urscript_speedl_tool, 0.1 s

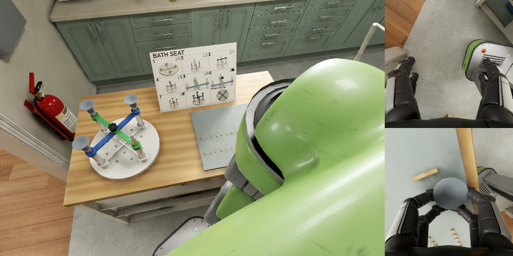R 363 770 396, -1 99 -10, -12 -10 -99, 23, tips 18 -18 146, 18 21 146, -18 5 141, -18 -5 140. L -444 896 -257, 0 100 0, 67 0 74, 126, tips 18 74 147, 18 -74 147, -18 -74 147, -18 74 147. Base. Head -40 57. Camera 1632, 0 84 54, 100 0 0

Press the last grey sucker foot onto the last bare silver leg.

speedl(in_tool([0.000, 0.004, -0.066, 0.00, 0.00, 0.00]), a=5) # right
rq_move(239) # right
set_thumb([0.000, 0.000, 0.000]) # right
set_index([0.000, 0.000, 0.000]) # right
set_middle([0.000, 0.000, 0.000]) # right
set_ring([0.000, 0.000, 0.000]) # right
speedl(in_tool([0.000, 0.000, 0.000, 0.00, 0.00, 0.00]), a=5) # left
rq_move(0) # left
set_thumb([0.000, 0.000, 0.000]) # left
set_index([0.000, 0.000, 0.000]) # left
set_middle([0.000, 0.000, 0.000]) # left
set_ring([0.000, 0.000, 0.000]) # left
set_base([0.000, 0.000, 0.00])
set_head([0.00, 0.00])
